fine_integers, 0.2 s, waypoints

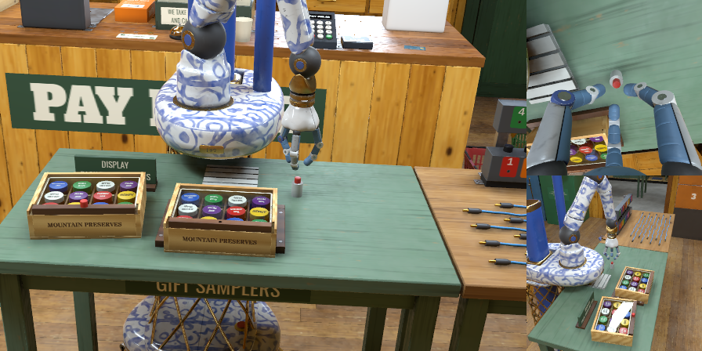R 220 249 95, -1 0 -100, 68 73 -1, 31, tips 0 -24 146, 21 12 147, -20 12 146. Base. Camera 1708 170 760, -90 0 -43, -2 100 4
21979,24933,9519,-11516,-29167,73,3149,0,-2358,14640,2094,1232,14671,-2025,1164,14634,0,0,0

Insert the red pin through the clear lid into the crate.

22038,25157,9193,-11520,-29166,76,3167,0,-2371,14642,2119,1166,14602,-2069,1192,14631,0,7,1
